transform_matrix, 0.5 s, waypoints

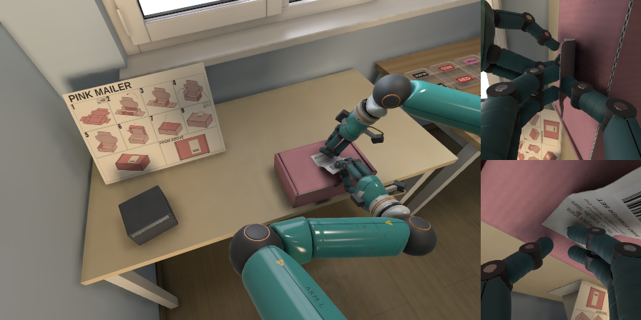R 649 27 98, 24 30 -92, -77 63 1, 14, tips 0 -16 145, 12 14 147, -12 15 146. L 557 34 114, 95 1 -31, -31 -1 -95, 0, tips 0 7 145, 12 -7 147, -12 -7 146. Base. Camera 239 351 657, 62 -9 -78, -24 -97 -8
right matrix: -0.588 -0.773 0.240 0.649 -0.710 0.635 0.304 0.027 -0.388 0.008 -0.922 0.098; gripper: 0.014; thumb: 0.000 -0.016 0.145; index: 0.012 0.014 0.147; middle: -0.012 0.015 0.146
left matrix: 0.016 -0.314 0.949 0.557 -1.000 -0.014 0.013 0.034 0.009 -0.949 -0.315 0.114; gripper: 0.000; thumb: 0.000 0.007 0.145; index: 0.012 -0.007 0.147; middle: -0.012 -0.007 0.146
base: 0.000 0.000 0.000

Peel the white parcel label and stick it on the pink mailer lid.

right matrix: -0.583 -0.778 0.234 0.661 -0.720 0.628 0.296 0.033 -0.377 0.004 -0.926 0.119; gripper: 0.015; index: 0.012 0.016 0.147; middle: -0.012 0.014 0.146
left matrix: -0.024 -0.315 0.949 0.567 -1.000 -0.001 -0.026 0.036 0.010 -0.949 -0.315 0.115; thumb: 0.000 0.001 0.142; index: 0.012 -0.001 0.144; middle: -0.012 -0.004 0.145
